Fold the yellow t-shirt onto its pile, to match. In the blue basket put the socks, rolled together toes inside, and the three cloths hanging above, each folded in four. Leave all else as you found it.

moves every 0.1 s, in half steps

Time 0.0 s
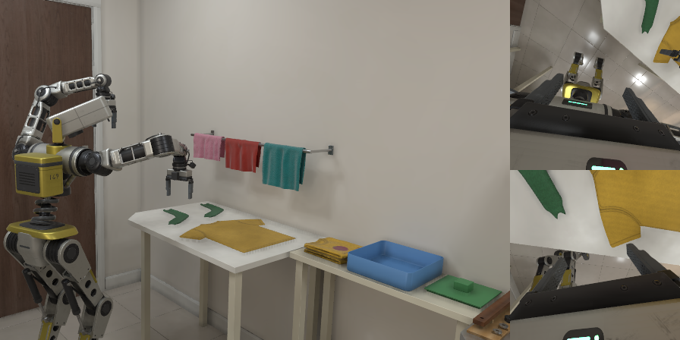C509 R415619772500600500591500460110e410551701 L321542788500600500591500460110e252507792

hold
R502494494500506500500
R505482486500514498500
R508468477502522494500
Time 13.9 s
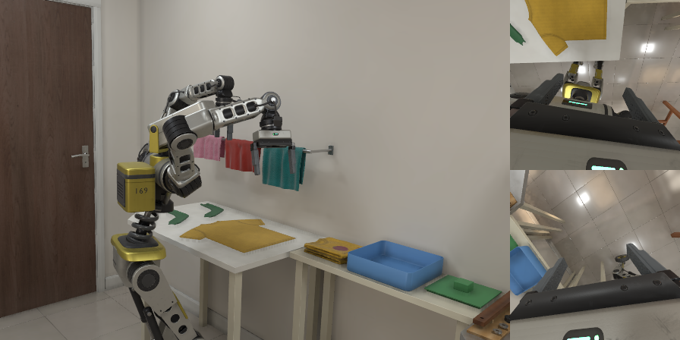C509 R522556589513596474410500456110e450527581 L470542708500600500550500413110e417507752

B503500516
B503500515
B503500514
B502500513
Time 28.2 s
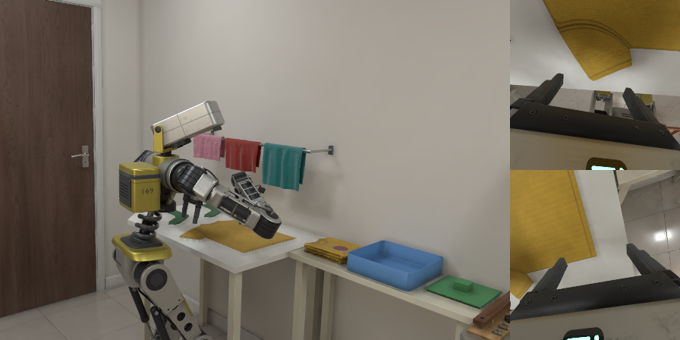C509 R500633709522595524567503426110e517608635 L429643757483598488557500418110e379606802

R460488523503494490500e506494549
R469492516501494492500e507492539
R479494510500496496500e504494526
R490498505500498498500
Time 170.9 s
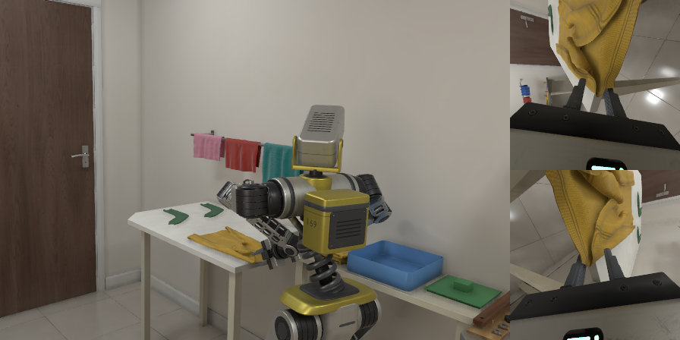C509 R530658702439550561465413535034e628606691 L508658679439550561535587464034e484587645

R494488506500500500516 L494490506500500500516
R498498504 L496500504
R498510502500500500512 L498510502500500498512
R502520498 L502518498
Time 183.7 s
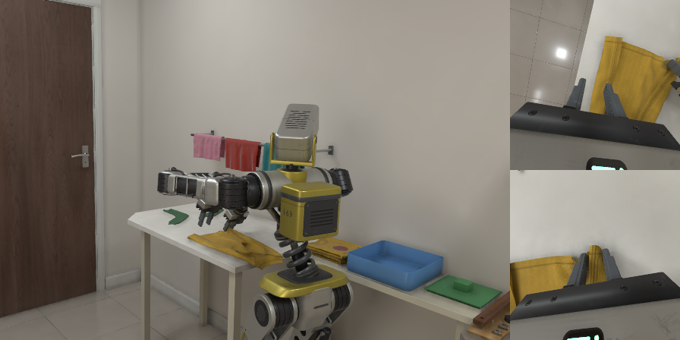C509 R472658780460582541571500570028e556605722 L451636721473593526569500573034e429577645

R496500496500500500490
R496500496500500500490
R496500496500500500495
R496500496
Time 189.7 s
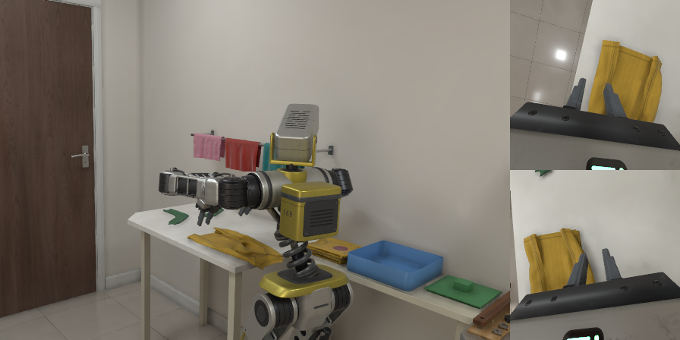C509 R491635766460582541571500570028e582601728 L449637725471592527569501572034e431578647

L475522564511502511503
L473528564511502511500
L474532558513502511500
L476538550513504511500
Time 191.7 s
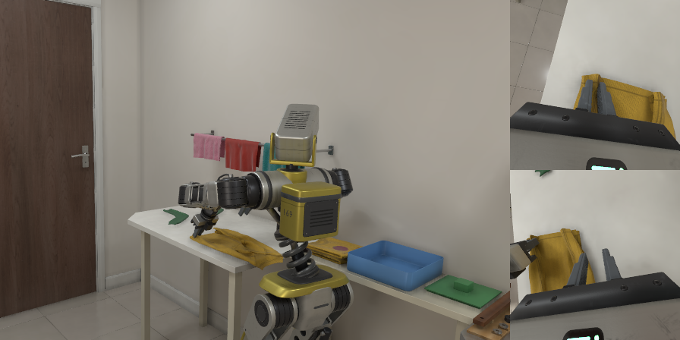C509 R491635766460582541571500570028e582601729 L439658748460582541571500570011e446591658

L504500502500500500496
L504500502
L504500504500500500495
L504500504
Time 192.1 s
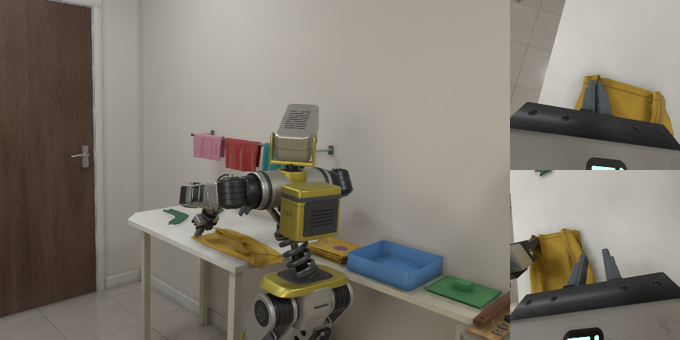C509 R491635766460582541571500570028e582601729 L440658748460582541571500570003e447592659

L504500504
hold
hold
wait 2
L496492496
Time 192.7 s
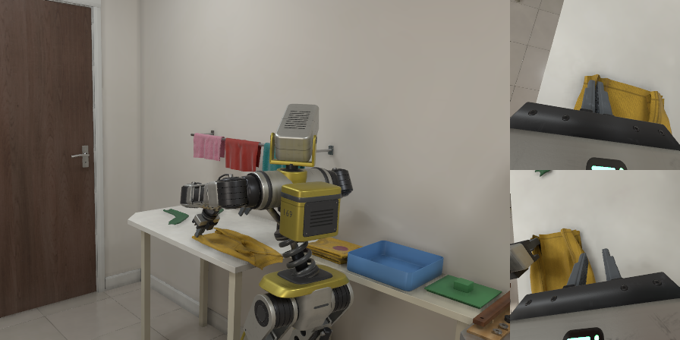C509 R491635766460582541571500570028e582601729 L440658749460582541571500570003e447592659

L490482493
L485476489
L481478483
L476484478e468480478
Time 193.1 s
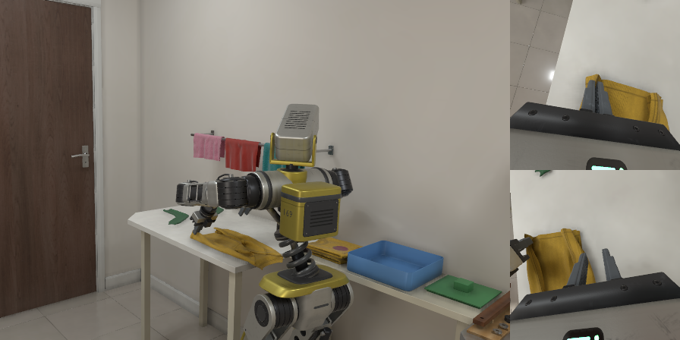C509 R491635766460582540571500570028e582601728 L438654746460582541571500570003e443589656

L472490474
L468494470
L466496467
L470496472
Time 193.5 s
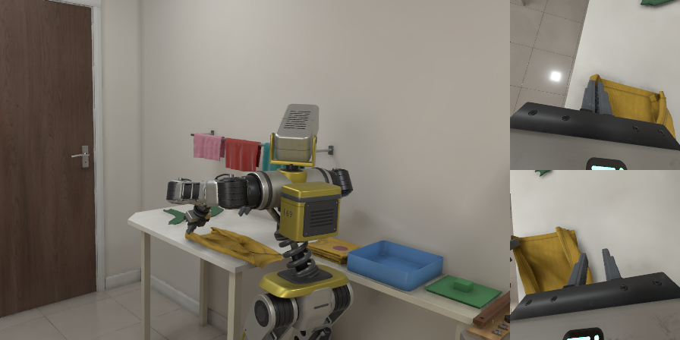C509 R491635766460582540571500570028e582601728 L431652740460582541571500570003e436587651

L476496476500500502500
L489492489
L502490500498500504500
L515484513496500506500
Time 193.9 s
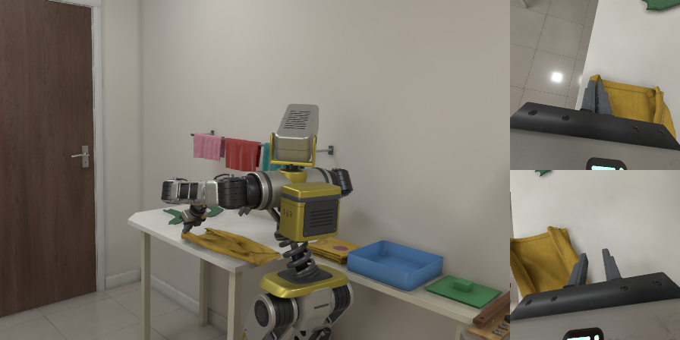C509 R491635766460582541571500570028e582601729 L428650737459582541571501570003e433586648

L522482524494500506500
L528482528494500506500
L528488528493500508500
L526498526495500510500
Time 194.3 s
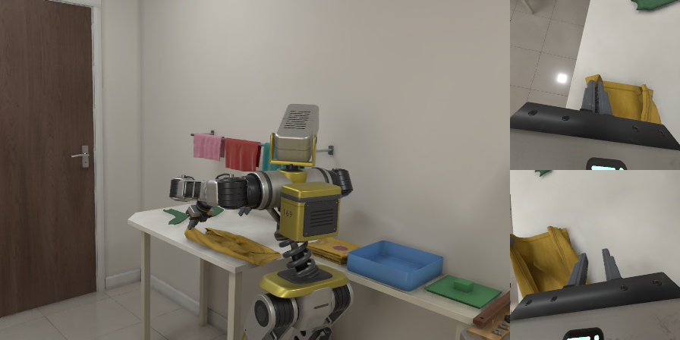C509 R491635766460582541571500570028e582601729 L434647742455581537571508570003e440585655

L526508524495500512500
L524514522495502512500
L524516522495502512500
L522518522495500510500
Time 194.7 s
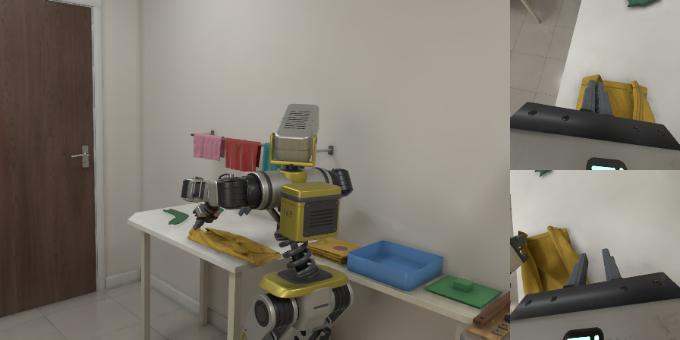C509 R491635766460582541571500570028e582601729 L439649748449579534570516569003e450587662

L521520520495500510500
L519520517495500508500
L517520515496500506500
L511516513498500506500
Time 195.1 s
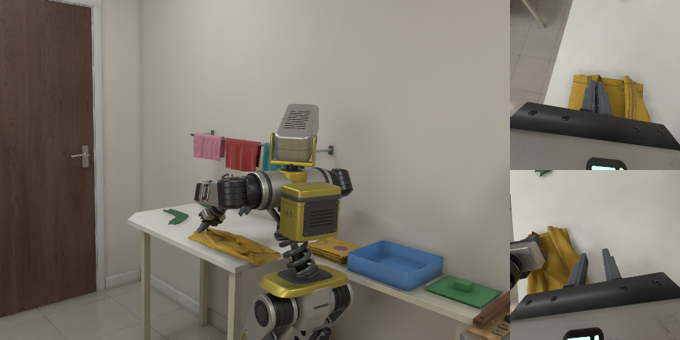C509 R491635766460582541571500570028e582601729 L443654751444577531569522569003e461591666

L507514509
L504508504500502502500
hold
hold
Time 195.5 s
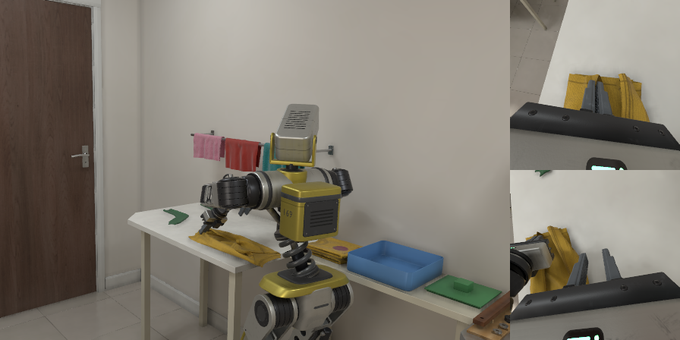C509 R491635766460582541571500570028e582601729 L444656753443576531569524568003e465592667

L504502502498498500510
L508502505498498498519
L510500505
L504496504
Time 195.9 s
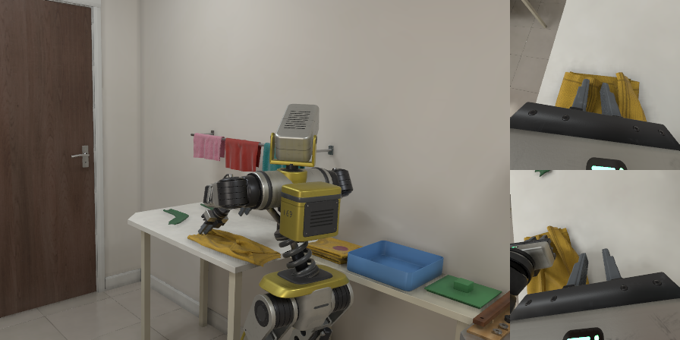C509 R491635766460582540571500570028e582601729 L445656753444577530569524568022e468593668

hold
hold
hold
hold
R505498492498500498500 L498492500504500494500
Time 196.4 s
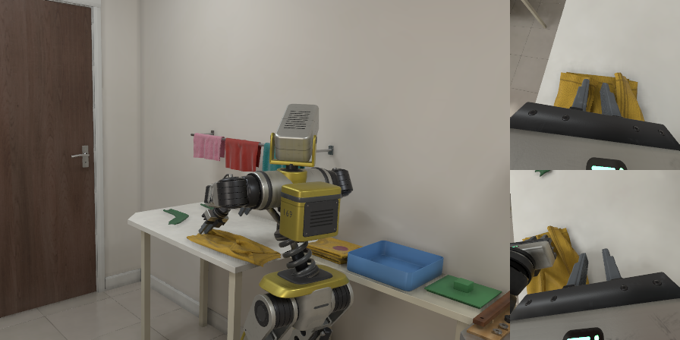C509 R491635766460582540571500570028e582601729 L445655754444577530569524568022e469593668

R511494485494500496500 L496482498509500489500e449478490
R516490475492500493500 L496472494511498481500
R520488469491500491500 L499468490514500477503
R523488466491500489500 L499466488512500477500
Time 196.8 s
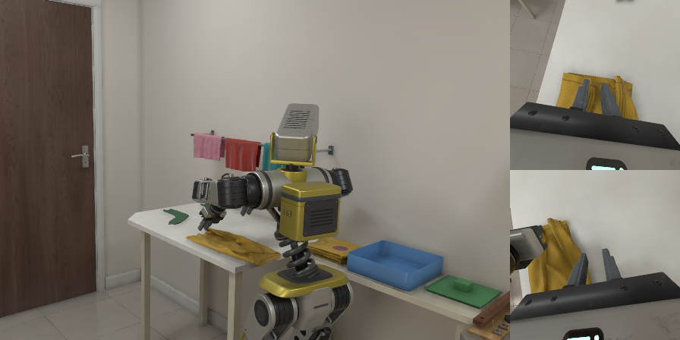C509 R494633761464586536571500570028e584600729 L445650753453580536571510570024e455588664

R523488466491500489500 L499466486506500478500
R523488466489500489500 L503466480497498482500
R524488468489500491500e508486505 L510466471489500485500
R522488468489500491500e506486504 L517468463487500487500
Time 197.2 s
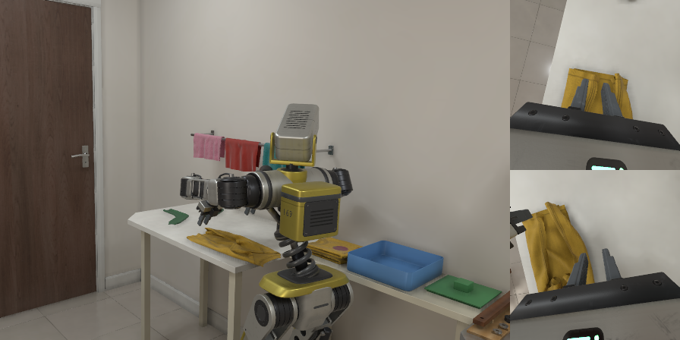C509 R499630754470591530571500570028e585597730 L446643748464586536571500570025e446583660

R525488466489500489500e504488504 L521468457487500487500
R523486466491500489500 L528468450487500487500e471472482
R523488466491500489500 L534468444485500487500
R523488466489500489500 L541468437485500487500
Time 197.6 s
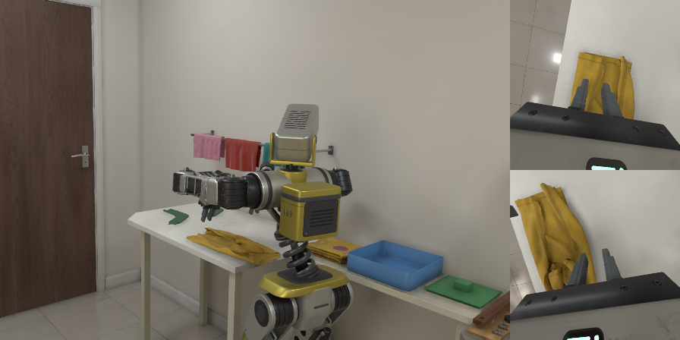C509 R504628746477595523571500570028e586595730 L452636738473592527571500570025e440578656

R523488466489500489500 L545470431485500487500
R522486468489500489500 L552470424487500487500
R524486468489500489500 L558470420487498487503
R525486466489500491500 L563470414485498487500e479484480
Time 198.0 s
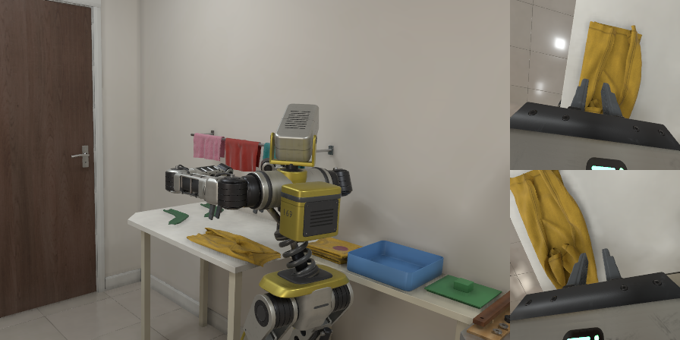C509 R509625739485598515571500570028e586594731 L463629722482597519571500570028e434576651

R523488466491500491500e506482504 L567470411485500487500e483484483
R520488469491500489500e506472506 L567472413487500489500e487488485
R518488473491500491500e506470506 L562476418487500489500e491494489
R516492477492500493500e506474504 L551482434489500491500e494496494
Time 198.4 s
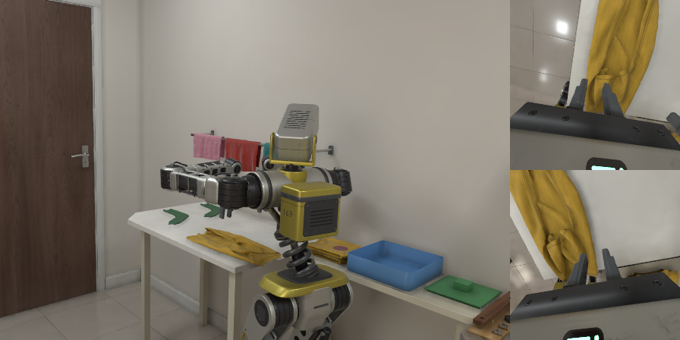C509 R514622732491599509571500570028e587589732 L476623704490599510571500570028e431573647

R513494483494500496500e506482502 L540488449492500493500
Re502488502 L522492472
L509498491
R500500500500500498500
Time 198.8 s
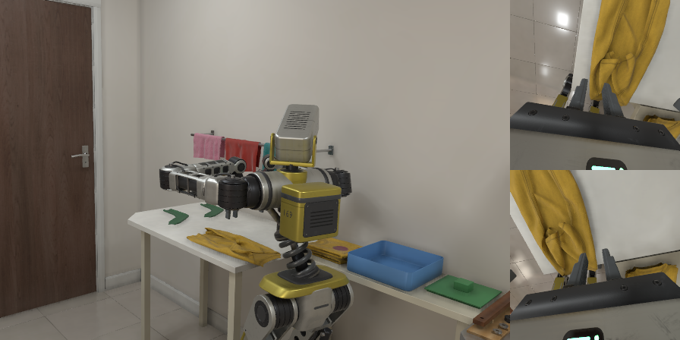C509 R515621730493600506571500570028e588586732 L482621697493600507571500570028e431573647

hold
hold
L491512517
L481526539
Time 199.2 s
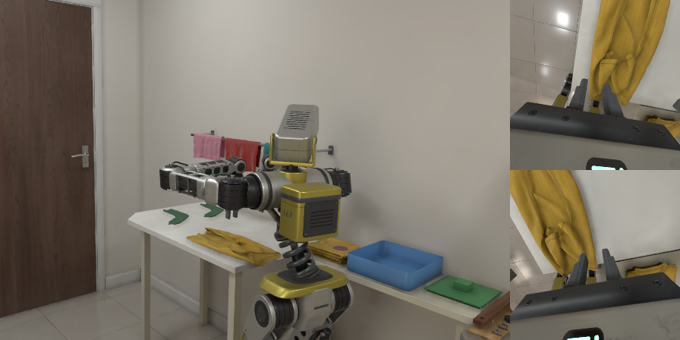C509 R515621730494600506571500570028e588586732 L481622698493600507571501570028e431573647

L474542556
L469554564502500502500
L469562560504500502500
L472566554504500502500e515522513
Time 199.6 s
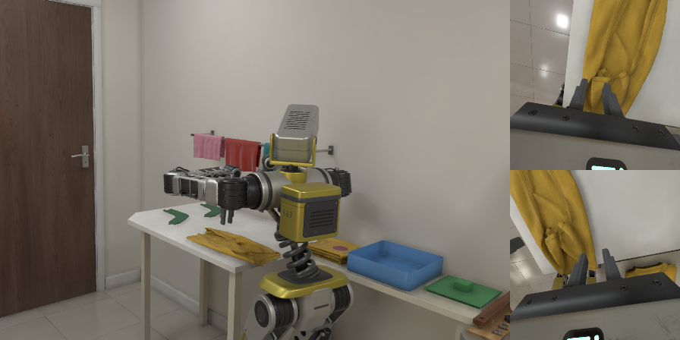C509 R515621730494600506571500570028e588586732 L475633710492599507571501570028e434579650

L477570542504498502500
R500502500 L481572535504500502500
L484578525
L489578517502500500500
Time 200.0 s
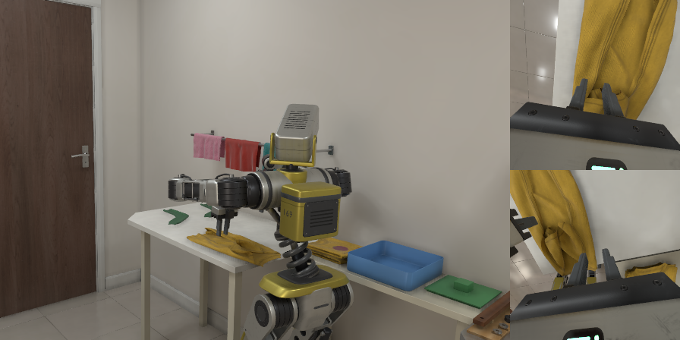C509 R515621730494600506571500570028e588586732 L470648718491599508571501570028e437585653

L493564510
L498546504
L498524502
L500508500
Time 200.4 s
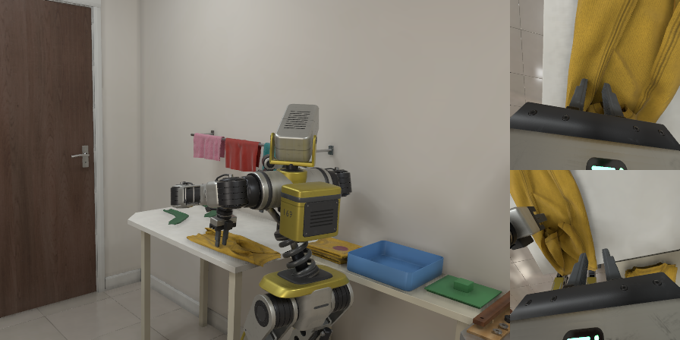C509 R515621730494600506571500570028e588586732 L469659719491599509571500571028e439591653

hold
hold
L498498500502500502496
L496496500502500502490
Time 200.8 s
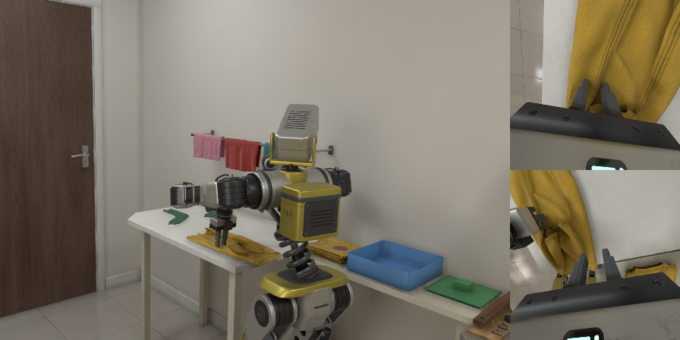C509 R515621730494600506571500570028e588586732 L469659719490599510571500570018e439591653

L496498498
L496500498502500500494
L496500496
L496500496500500500495
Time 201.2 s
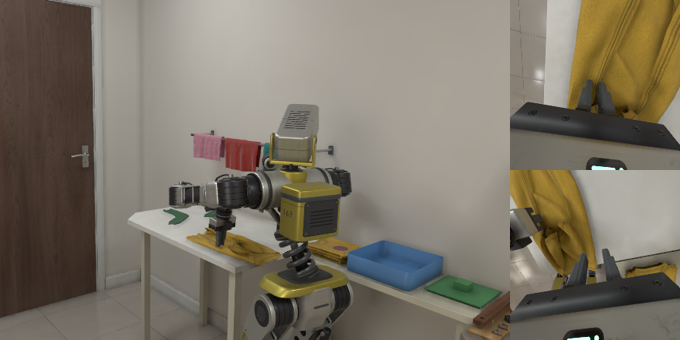C509 R515621730494600506571500570028e588586732 L468658719490599511571500570004e438591652

L496500496
L496500496500500500495
L496500496
L496500498
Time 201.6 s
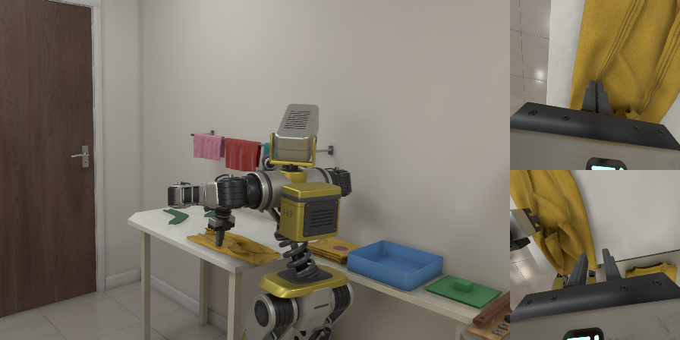C509 R515621730494600506571500570028e588586732 L468658718490599511571500570002e437591651

hold
hold
hold
L504492502
L508482507498500500500
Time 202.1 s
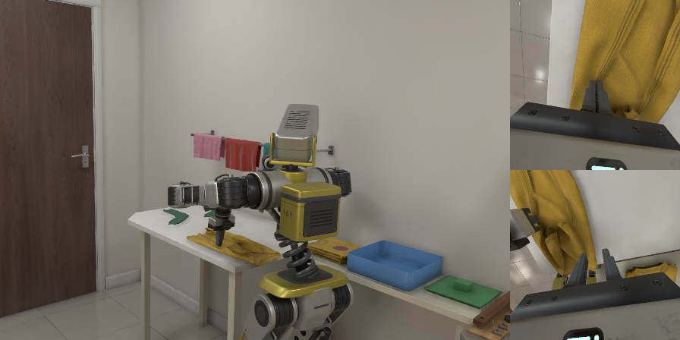C509 R515621730494600506571500570028e588586732 L468657718490599511571500570002e437591651

L511478511
L515482515498502502500
L519492517494502506500
L522498522489500511500
